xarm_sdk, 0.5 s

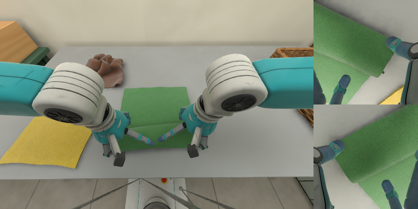R 288 -101 58, 6 7 -100, 94 33 8, 79, tips 0 -46 123, 95 0 110, 0 46 124, -93 0 111. L 272 107 57, 8 -6 -100, -96 27 -9, 75, tips 0 45 123, 96 0 108, 0 -44 124, -95 0 110. Base. Head 0 54. Camera 148 0 394, 58 0 -81, 0 -100 0
right.set_servo_cartesian([287.6, -100.6, 57.7, 175.3, -2.6, 109.8])
right.set_gripper_position(533)
right.move_thumb(0.0, -46.3, 123.3)
right.move_index(95.2, 0.0, 109.5)
right.move_middle(0.0, 46.1, 123.6)
right.move_ring(-93.4, 0.0, 111.0)
left.set_servo_cartesian([271.6, 107.1, 56.5, -174.9, -2.1, -105.8])
left.set_gripper_position(508)
left.move_thumb(0.0, 44.7, 123.3)
left.move_index(96.2, 0.0, 108.1)
left.move_middle(0.0, -44.2, 123.6)
left.move_ring(-95.1, 0.0, 109.6)
base.move(0.0, 0.0, 0.0)
head.move(-0.1, 54.4)

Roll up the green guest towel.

right.set_servo_cartesian([292.5, -100.7, 52.6, 177.3, -3.8, 108.6])
right.set_gripper_position(668)
right.move_thumb(0.0, -57.9, 123.3)
right.move_index(96.8, 0.0, 108.0)
right.move_middle(0.0, 57.4, 123.7)
right.move_ring(-96.0, 0.0, 108.5)
left.set_servo_cartesian([274.8, 107.0, 51.6, -177.0, -3.8, -104.5])
left.set_gripper_position(617)
left.move_thumb(0.0, 53.3, 123.3)
left.move_index(96.3, 0.0, 108.0)
left.move_middle(0.0, -53.0, 123.7)
left.move_ring(-96.8, 0.0, 107.9)
